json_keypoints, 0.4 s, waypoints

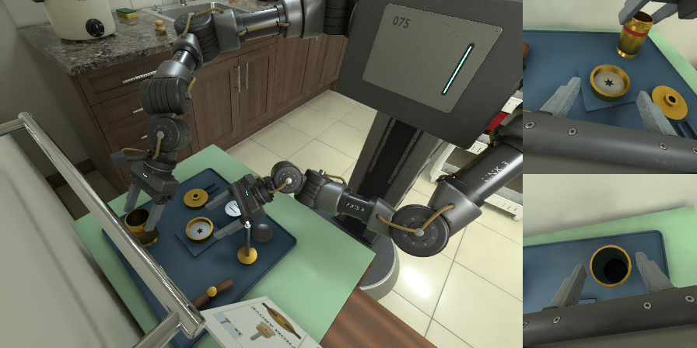R 717 -265 91, 61 8 -79, 14 -99 0, 72. L 577 -166 51, 82 -34 -46, -38 -93 0, 82. Base. Camera 767 173 590, -51 -50 -70, -73 68 4
{"right": {"points": [644.0, -275.5, 185.8, 710.4, -219.8, 90.9, 723.2, -311.0, 91.0]}, "left": {"points": [478.1, -125.8, 106.0, 557.6, -213.4, 51.3, 596.3, -119.0, 51.5]}, "base": [0.0, 0.0, 0.000]}

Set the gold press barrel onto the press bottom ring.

{"right": {"points": [643.8, -276.4, 178.4, 709.4, -220.1, 83.3, 723.1, -311.2, 83.4]}, "left": {"points": [479.2, -124.5, 108.1, 557.2, -212.6, 52.1, 596.8, -118.6, 52.2]}}
